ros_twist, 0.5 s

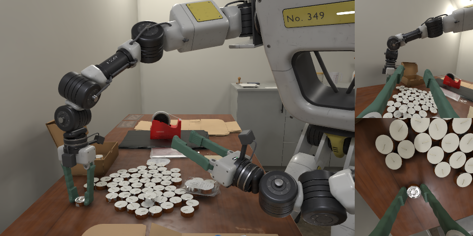R 694 -414 20, 0 0 -100, -50 87 0, 36. L 511 -150 219, 11 -96 26, -99 -13 -3, 54. Camera 972 341 439, -64 -73 -23, -75 66 -1

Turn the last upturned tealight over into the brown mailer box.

right_twist: {linear: {x: -0.016, y: 0.014, z: 0.074}, angular: {x: 0.01, y: -0.01, z: -0.01}}
right_gripper: {position: 0.031}
left_twist: {linear: {x: 0.000, y: 0.000, z: 0.000}, angular: {x: 0.00, y: 0.00, z: 0.00}}
left_gripper: {position: 0.054}
